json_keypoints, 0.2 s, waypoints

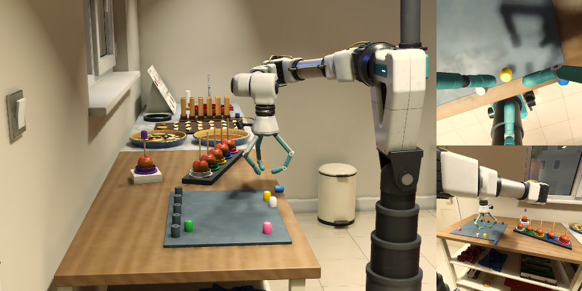R 373 -147 877, 0 0 -100, -77 -64 0, 40, tips 0 -26 168, 23 13 168, -23 13 168. Base. Camera 571 1597 1379, -3 -98 -22, -100 3 -1
{"arm": {"points": [372.5, -146.8, 996.7, 395.6, -128.0, 876.6, 349.8, -166.5, 876.7], "thumb": [0.0, -26.2, 168.0], "index": [23.1, 13.1, 167.6], "middle": [-22.6, 13.3, 167.6]}, "base": [0.0, 0.0, 0.000]}

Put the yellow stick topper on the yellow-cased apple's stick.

{"arm": {"points": [365.7, -138.2, 961.6, 388.8, -118.7, 841.7, 343.0, -157.2, 841.5], "index": [23.0, 13.0, 167.7], "middle": [-22.5, 13.4, 167.5]}, "base": [0.1, 0.0, 0.000]}
